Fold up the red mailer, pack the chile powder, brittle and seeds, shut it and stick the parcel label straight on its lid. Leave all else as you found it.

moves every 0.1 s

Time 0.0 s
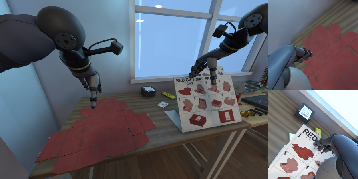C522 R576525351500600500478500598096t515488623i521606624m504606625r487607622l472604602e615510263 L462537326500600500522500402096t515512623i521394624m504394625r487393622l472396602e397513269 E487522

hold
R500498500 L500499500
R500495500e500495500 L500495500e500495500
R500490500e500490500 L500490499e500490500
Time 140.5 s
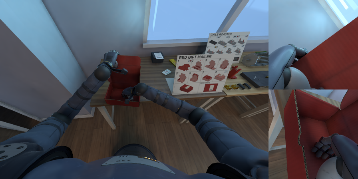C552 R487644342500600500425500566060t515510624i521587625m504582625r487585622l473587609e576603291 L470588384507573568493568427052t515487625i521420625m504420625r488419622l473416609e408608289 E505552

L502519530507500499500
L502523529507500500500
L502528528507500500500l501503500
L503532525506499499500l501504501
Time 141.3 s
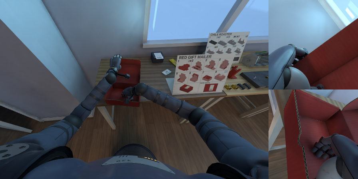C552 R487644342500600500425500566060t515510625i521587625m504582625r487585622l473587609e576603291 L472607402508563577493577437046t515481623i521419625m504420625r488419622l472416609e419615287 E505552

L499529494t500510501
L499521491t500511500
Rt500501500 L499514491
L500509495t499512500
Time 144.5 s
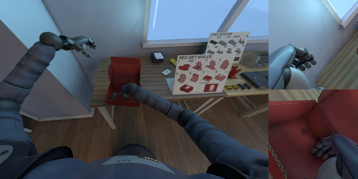C552 R482641348500600500466500594060t515510624i521585625m504585625r487585622l473587609e562607290 L429574390512591539463540416052t515487624i521420626m504419625r488419622l473417610e378571288 E505552

R493500508500518500500 L500487506487513505500
R493500507501518500500 L500487506487512505500
R492500507501517500500e480494506 L499487507487512505500
R493500508500516500500e484487512 L499488506489511505500
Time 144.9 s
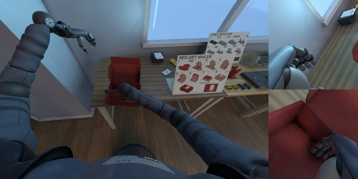C552 R478641351500600500492500600060t515510624i521585625m504585625r487585622l473587609e553606291 L428569392510598518445520419052t515487624i521420626m504419625r488419622l473417610e386564300 E505552

R497500512500510499500e492484514 L500492504493507503500
R500500515e499483514
R502499518501499500500e503482515
R502499520500497500500e504481514
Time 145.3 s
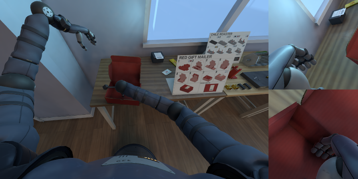C552 R478641357500600500501500600060t515510624i521585625m504584625r487585622l473587609e551599297 L428566393508599511440514421052t515487624i521420626m504419625r488419622l473417610e390561304 E505552

R503500522e502481514
R502500522500498500500e500481513
R502500521500498501500e499482511
R502500520500498501500e498482510
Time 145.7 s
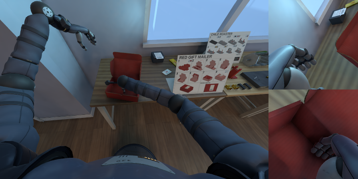C552 R479641365501600500497500600060t515510624i521585625m504584625r487585622l473587609e551591302 L428566393508599511440514421052t515487624i521420626m504419625r488419622l473417610e389560304 E505552

R502500519e497482510
R502499518501499500500e496483509
R502499515500498500500e496487506
R502499511e498490504
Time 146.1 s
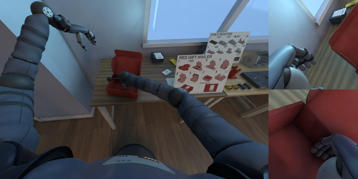C552 R480641374500600500495500600060t515510624i521585625m504584625r487585622l473587609e549584306 L428567393508599511440514421052t515487624i521420626m504419625r488419622l473417610e389561304 E505552

R500495501e502490505
R499488493e507491504
R499477489e510490504
R500467489e511489505
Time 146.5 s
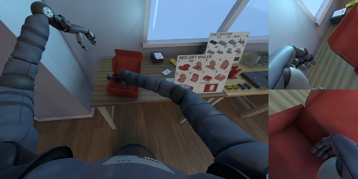C552 R479636373500600500494500600060t515510624i521585625m504584625r487585622l473587609e551580308 L428567393508599511440514421052t515487624i521420626m504419625r488419622l473417610e389561304 E505552

R502457491e512488505
R508452492501501500500
R522460487502502501500
R536473480502503502500
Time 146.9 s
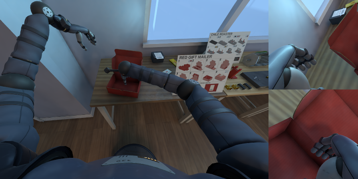C552 R484618368499600502496498600060t515510624i521585625m504585625r487585622l473587609e560574310 L428567393508599511440514421052t515487624i521420626m504419625r488419622l473417610e390561304 E505552

R546483477502504503500
R549488476503504503500e553501488
R549492476502504502500e552500484
R549494477502503501500e549500481
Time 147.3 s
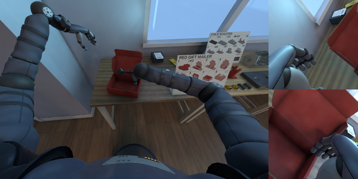C552 R503612358495600507502493600060t515510624i521585625m504585625r487585622l473587609e582575305 L428567393508599511440514421052t515487624i521420626m504419625r488419622l473417610e389561304 E505552

R550496478501503500500e547500478
R552498479500502500500e547498474
R552499480500502500500e547496470
R551499480
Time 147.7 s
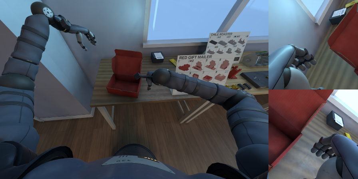C552 R525610349495599509505491599060t515510624i521585625m504585625r487585622l473587609e602575293 L428567393508599511440514421052t515487624i521420626m504419625r488419622l473417610e389561304 E505552

R551498480500501500500
R550498480500501500500
R550497480500502500500
R551498480500502499500e537482454
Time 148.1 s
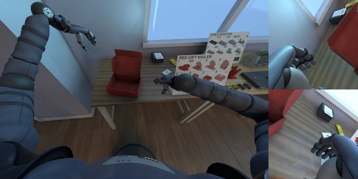C552 R547609341495599510507490599060t515510624i521585625m504585625r487585622l473587609e620571276 L428567393508599511440514421052t515487624i521420626m504419625r488419622l473417610e389561304 E505552

R550498480500502499500
R548497481
R540498484501501500500
R531499488
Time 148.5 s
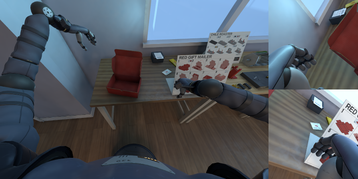C552 R567608333496599511509489599060t515510624i521585625m504585625r487585622l473587609e632563255 L428567393508599511440514421052t515487624i521420626m504419625r488419622l473417610e389561304 E505552

R517499494
hold
R500500500
hold
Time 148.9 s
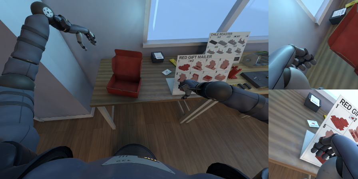C552 R571608331496599511510489599060t515510624i521585625m504585625r487585622l473587609e634561250 L428567393508599511440514421052t515487624i521420626m504419625r488419622l473417610e389561304 E505552

hold
hold
L500499499
R500499498 L500499498
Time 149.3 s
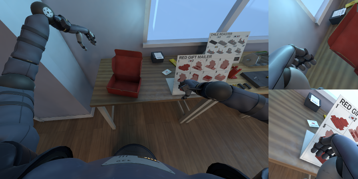C552 R571608331496599511510489599060t515510624i521585625m504585625r487585622l473587609e634561250 L428567393508599511440514421052t515487624i521420626m504419625r488419622l473417610e389561304 E505552

R501499498 L500498497
hold
hold
hold
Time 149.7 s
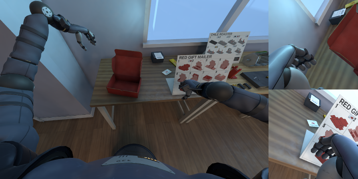C552 R571608330496599511510489599060t515510624i521585625m504585625r487585622l473587609e634560249 L428566392508599511440514421052t515487624i521420626m504419625r488419622l473417610e389561304 E505552

hold
B502500497
L500500500 B505500490
B510500479
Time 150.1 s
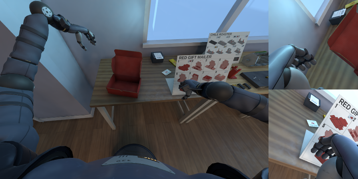C552 R571607331496599511510489599060t515510624i521585625m504585625r487585622l473587609e635560250 L428566392508599511440514421052t515487624i521420626m504419625r488419622l473417610e389561304 E505552

L502501502 B515500468
R501501501 L503501502 B520499457
B525499447
R502500500500501500500 L502500501500501500500 B529498439
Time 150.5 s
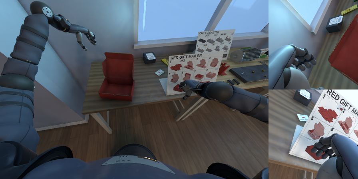C552 R571608330496599511510489599060t515510624i521585625m504585625r487585622l473587609e634560249 L429566392509599511440514421052t515487624i521420626m504419625r488419622l473417610e389561304 E505552

B533497430
R501501500 L502500501 B536497424
R502501500 L503500501 B539496421
B541496417
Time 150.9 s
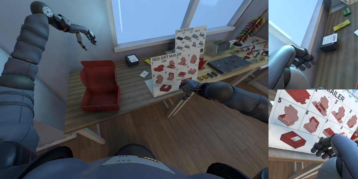C552 R572608330496599511510489599060t515510624i521585625m504585625r487585622l473587609e635560249 L429566393509599511440514422052t515487624i521420626m504419625r488419622l473417610e390561304 E505552

B543495414
B544495414
B545495414
B545495416
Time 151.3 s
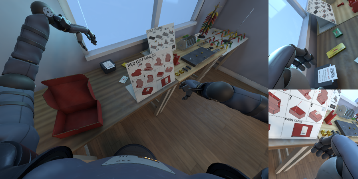C552 R572608330496599511510489599060t515510624i521585625m504585625r487585622l473587609e635560249 L429566393509599511439514422052t515487624i521420626m504419625r488419622l473417610e390561304 E505552

B544495418
B542495422
B541495426
B539496432
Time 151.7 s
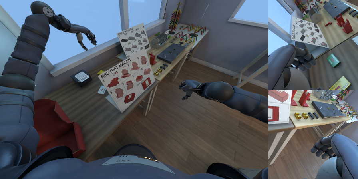C552 R572608330496599511510489599060t515510624i521585625m504585625r487585622l473587609e634560249 L429566393509599511439514422052t515487624i521420626m504419625r488419622l473417610e390561304 E505552

B535496438
B532496444
L499499498 B528497451
B524497460
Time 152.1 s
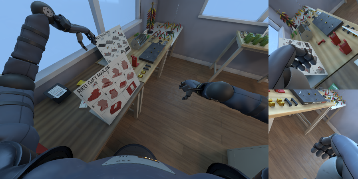C552 R572608330496599511510489599060t515510624i521585625m504585625r487585622l473587609e634560248 L429566392509599511439514422052t515487624i521420626m504419625r488419622l473417610e389561304 E505552

R499499499 L498499498 B520498466
R498499499 B515498475
B510498484
R498499500 L497499498 B505498491
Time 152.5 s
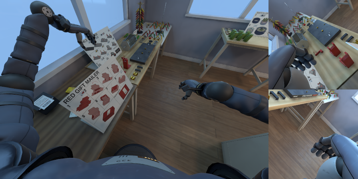C552 R571608330496599511510489599060t515510624i521585625m504585625r487585622l473587609e634560249 L429566392508599511439514422052t515487624i521420626m504419625r488419622l473417610e389561303 E505552

R499499499
L499499498500499500500
L500500499
hold
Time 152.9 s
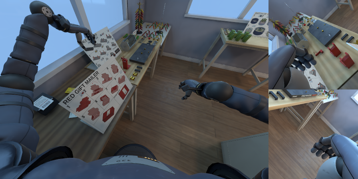C552 R571607330496599511510489599060t515510624i521585625m504585625r487585622l473587609e634560249 L428566392508599511440514421052t515487624i521420626m504419625r488419622l473417610e389561304 E505552

hold
hold
hold
hold
